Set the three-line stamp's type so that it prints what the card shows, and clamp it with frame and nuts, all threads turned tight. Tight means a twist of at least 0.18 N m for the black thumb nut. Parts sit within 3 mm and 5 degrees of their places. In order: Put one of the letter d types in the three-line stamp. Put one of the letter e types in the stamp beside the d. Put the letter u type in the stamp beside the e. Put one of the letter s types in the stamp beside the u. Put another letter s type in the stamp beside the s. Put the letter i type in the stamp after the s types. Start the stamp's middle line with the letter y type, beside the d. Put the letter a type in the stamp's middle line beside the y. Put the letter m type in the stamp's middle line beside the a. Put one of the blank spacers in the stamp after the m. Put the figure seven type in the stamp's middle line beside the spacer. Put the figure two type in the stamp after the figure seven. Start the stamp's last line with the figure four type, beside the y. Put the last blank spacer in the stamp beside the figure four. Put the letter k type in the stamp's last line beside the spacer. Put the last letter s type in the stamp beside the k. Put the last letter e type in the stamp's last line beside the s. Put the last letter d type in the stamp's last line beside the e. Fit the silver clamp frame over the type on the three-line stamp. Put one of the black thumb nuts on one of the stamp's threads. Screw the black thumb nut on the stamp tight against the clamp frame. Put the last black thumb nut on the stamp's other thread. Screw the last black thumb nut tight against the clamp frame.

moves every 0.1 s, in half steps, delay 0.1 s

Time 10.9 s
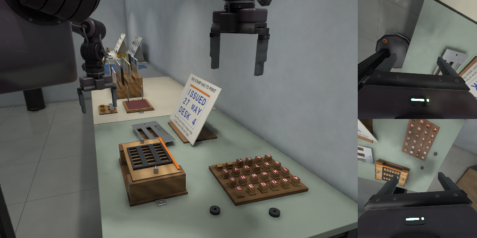C521 R532531402500600500568500427110e509442332 L422584490500600500582500558110e356491512

R514498487502508499500
R521496479504512499500e496504484
R528494475507516498500e495506476
R534496470509520498500e494512471
R538500463509522498500e493518467
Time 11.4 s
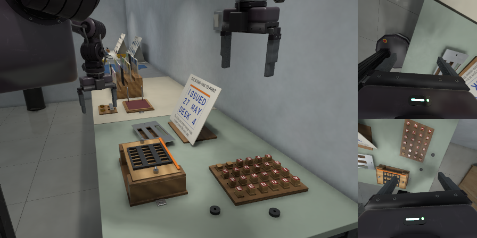C521 R538530397501600504560503420110e508444327 L422583490500600500582500558110e356490512

R542502458511526499500e492522462
R541506454511528499500e492528458
R539514451512528501500e492534458
R536522450513530504500e493542458
R533530451513530504500e495550459
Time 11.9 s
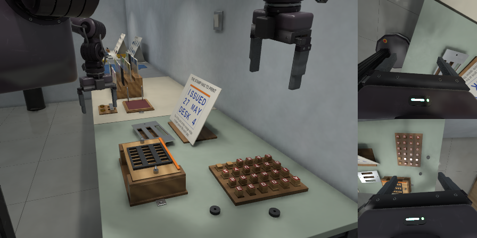C521 R550533385503599515537513408110e506452315 L422584490500600500582500558110e356490512

R525540457513530506500
R518550466512528510500
R512558474511524512500e507566477
R504568487511522512500e508574479
R495574503511518514500e514580489
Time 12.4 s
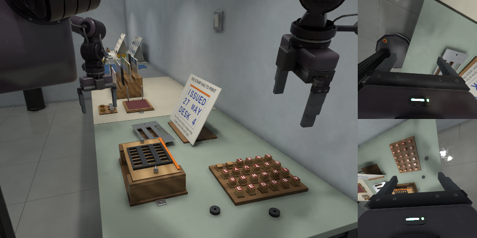C521 R556547376499596527510527404110e505468305 L422583490500600500582500558110e356490512

R487576515508514515500e520580502
R481576530506508514500e527578514
R477574543504504514500
R474572553502502513500e534568533
R471568556499498510500e534562541
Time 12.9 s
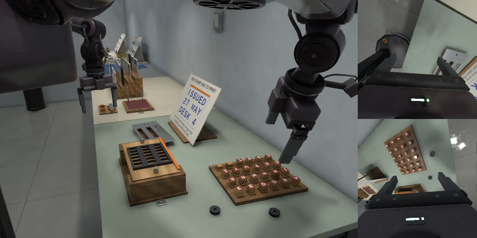C521 R552568384488594533497533406110e510488306 L422583490500600500582500558110e356490512

R471556562496492507500e539546553
R471550562493490504500e539536559
R478542560492488500500e538526563
R480536554490486499500e533520564
R486526548489486495500e531510563
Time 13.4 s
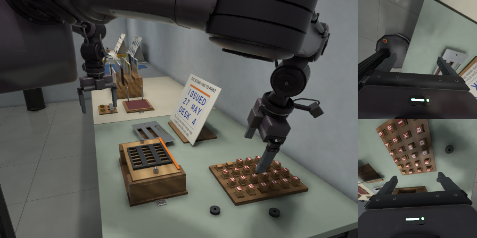C521 R546584401481594526503528404110e520500320 L422584490500600500582500558110e356490512

R492522541488486492500e527502562
R498516535486488490500e526494562
R504510528487488488500e524484559
R510504522487488488500e519484556
R513498519487488486500e516486553
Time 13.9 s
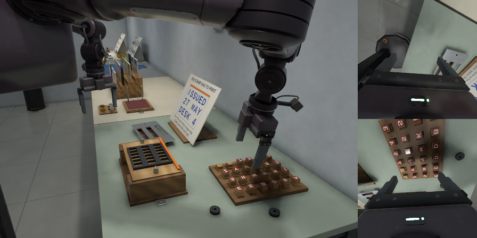C521 R546589411486598512517515403110e527499336 L422584490500600500582500558110e356491512

R517496513489490486500e512482543
R518494509491494487500e511482541
R517492507491494489500e508482538
R513494504492494491500e506486531
R510496501496496493500e504492520
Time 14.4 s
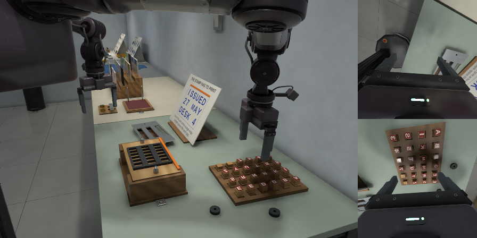C521 R550588414497600502526502404110e530494347 L422583490500600500582500558110e356490512

R506496500497498495500
hold
R498498499
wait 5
R497498497
hold
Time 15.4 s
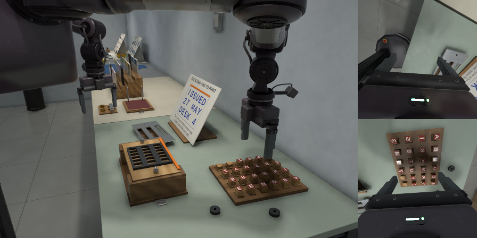C521 R552587415500600500528500404110e530493349 L422584490500600500582500558110e356490512

hold
R503502490500500500460
R509508482500500500460
R519516470500500500460
R526524460
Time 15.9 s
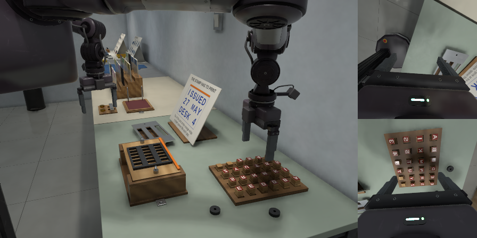C521 R553588413500600500528500404110e530493348 L422584490500600500582500558110e356490512

R531532453501502498460
R529538452501500498460
R524538461501500498460
R516536473500500500471
R508528488
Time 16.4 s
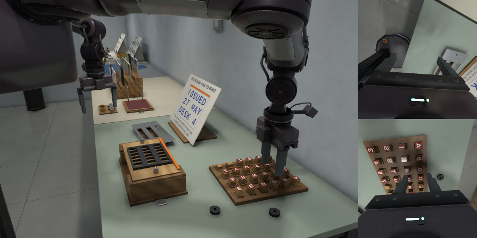C521 R561598402500600500527500404043e529496342 L422583490500600500582500558110e356490512

R501518496
R498508499
hold
hold
hold
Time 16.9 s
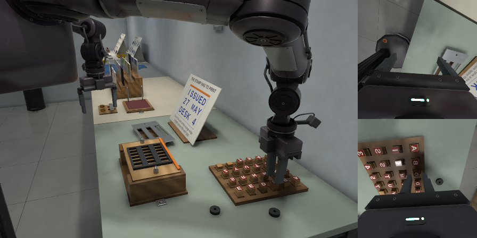C521 R562602400500600500527500404029e529498343 L422584490500600500582500558110e356490512

hold
R498508501
R499518502e503504518
R499522502
R499522502
R496518499
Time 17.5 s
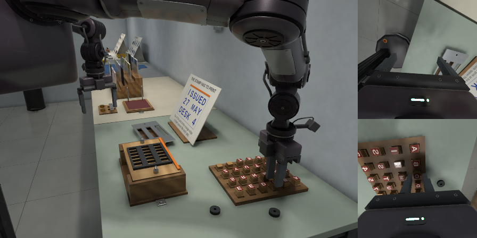C521 R562606400500600500527500404029e529499345 L422584490500600500582500558110e356491512

R497510497
hold
hold
hold
R500498500500500500472
hold
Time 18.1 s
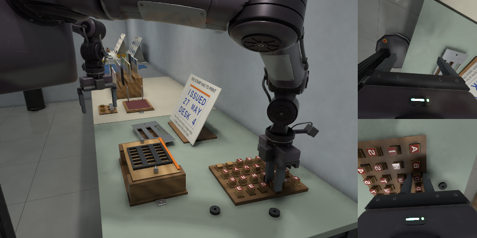C521 R562609400500600500527500404029e529500346 L422583490500600500582500558110e356491512

hold
hold
hold
hold
R496492499
R496480499
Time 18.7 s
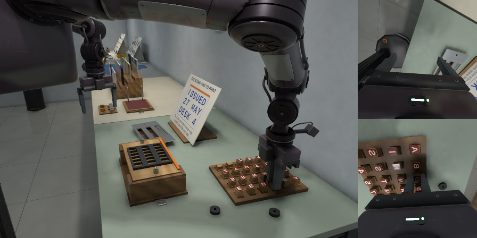C521 R562609401500600500527500404017e529500346 L422584490500600500582500558110e356491512

R494460500
R484442506
R464436515500488500500
R439440524500468500500
R419452534500452500500e501478498
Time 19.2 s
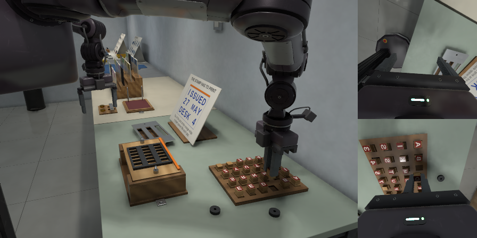C521 R558597402500600500531500405017e529496342 L422583490500600500582500558110e356491512

R407466539500442500500e504482514
R403476540500436500500e506486523
R403480540500436500500
R403478540499438502500
R401478540499436502500
